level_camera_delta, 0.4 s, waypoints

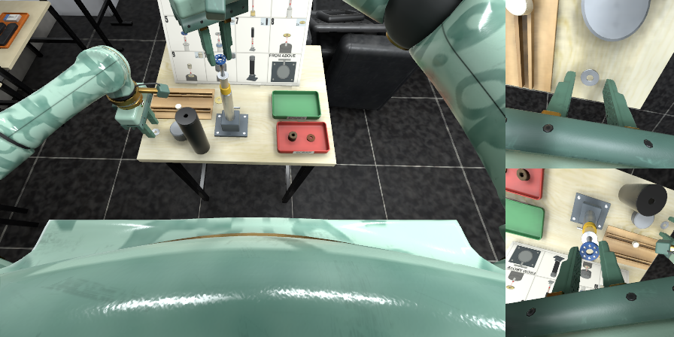R -66 289 352, 1 100 -1, -88 0 -47, 24. L -297 515 331, -1 100 -1, -2 -1 -100, 37. Base. Head 0 69. Camera 1320, 0 93 36, 100 0 0

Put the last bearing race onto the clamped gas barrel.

R500500500500500500495 L499502500500501499500 B500500500 E500497
